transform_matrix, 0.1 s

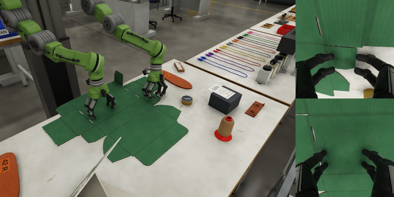R 570 -69 17, 1 1 -100, 0 100 1, 89, tips 18 -53 147, 18 52 147, -18 53 147, -18 -54 147. L 671 205 8, 19 -20 -96, 4 98 -20, 47, tips 18 32 130, 18 -31 131, -18 -31 131, -18 31 130. Base. Camera 1258 -470 663, -55 58 -60, 71 70 3
right matrix: -1.000 -0.002 0.011 0.570 -0.002 1.000 0.006 -0.069 -0.011 0.006 -1.000 0.017; gripper: 0.089; thumb: 0.018 -0.053 0.147; index: 0.018 0.052 0.147; middle: -0.018 0.053 0.147; ring: -0.018 -0.054 0.147
left matrix: -0.981 0.037 0.190 0.671 -0.001 0.980 -0.199 0.205 -0.194 -0.196 -0.961 0.008; gripper: 0.047; thumb: 0.018 0.032 0.130; index: 0.018 -0.031 0.131; middle: -0.018 -0.031 0.131; ring: -0.018 0.031 0.130
base: 0.000 0.000 0.000

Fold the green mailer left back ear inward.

right matrix: -1.000 -0.003 0.002 0.568 -0.003 1.000 -0.002 -0.070 -0.002 -0.002 -1.000 0.000; gripper: 0.095; thumb: 0.018 -0.052 0.146; index: 0.018 0.058 0.148; ring: -0.018 -0.043 0.148
left matrix: -0.982 0.037 0.188 0.672 -0.003 0.979 -0.206 0.200 -0.191 -0.203 -0.960 0.006; gripper: 0.046; thumb: 0.018 0.031 0.131; middle: -0.018 -0.030 0.131
